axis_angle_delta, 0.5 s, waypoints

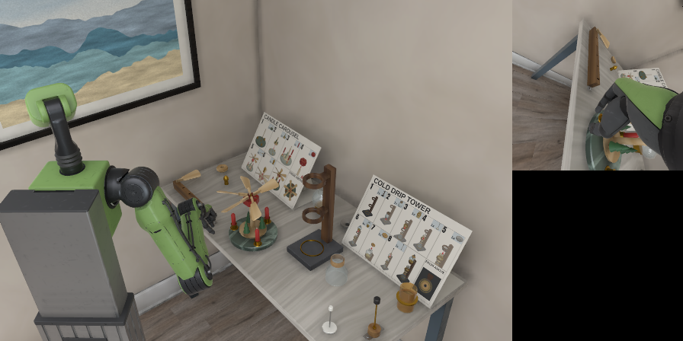R 400 -299 824, 6 -40 -91, 99 15 0, 13, tips 15 27 124, 15 66 125, 7 43 74, -10 40 66. Base. Camera -1039 -594 2052, 83 6 -55, 5 -100 -4

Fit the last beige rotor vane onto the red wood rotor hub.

position: 0.0 0.1 0.0; rotation: 0.37 0.93 -0.04 0.2; gripper: 1.3; thumb: 0.0 0.0 0.0; index: 0.0 0.0 0.0; middle: 0.0 0.0 0.0; ring: 0.0 0.0 0.0
base: 3.1 0.1 5.2
